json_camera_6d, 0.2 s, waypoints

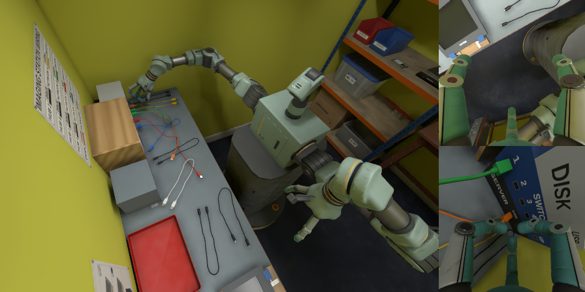R -474 -276 1136, -68 62 40, -70 -71 -10, 20, tips 0 -17 132, 16 9 133, -15 9 133. L 262 202 605, -9 56 82, -50 -74 46, 142, tips 0 82 147, 71 -41 147, -71 -41 147. Base. Camera 1714, 9 -56 -82
{"right": {"position": [-0.474, -0.276, 1.136], "rotation": [-0.219, 0.344, -0.913, -0.702, -0.705, -0.097], "gripper": 0.020, "thumb": [0.000, -0.017, 0.132], "index": [0.016, 0.009, 0.133], "middle": [-0.015, 0.009, 0.133]}, "left": {"position": [0.262, 0.202, 0.605], "rotation": [-0.864, 0.367, -0.344, -0.496, -0.740, 0.455], "gripper": 0.142, "thumb": [0.000, 0.082, 0.147], "index": [0.071, -0.041, 0.147], "middle": [-0.071, -0.041, 0.147]}, "base": [0.000, 0.000, 0.000]}

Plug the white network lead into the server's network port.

{"right": {"position": [-0.428, -0.307, 1.087], "rotation": [-0.183, 0.361, -0.914, -0.740, -0.663, -0.113], "gripper": 0.018, "thumb": [0.000, -0.017, 0.132], "index": [0.015, 0.009, 0.133], "middle": [-0.014, 0.009, 0.132]}, "left": {"position": [0.262, 0.202, 0.605], "rotation": [-0.864, 0.367, -0.344, -0.496, -0.740, 0.455], "gripper": 0.142, "thumb": [0.000, 0.082, 0.147], "index": [0.071, -0.041, 0.147], "middle": [-0.071, -0.041, 0.147]}, "base": [0.000, 0.000, 0.000]}
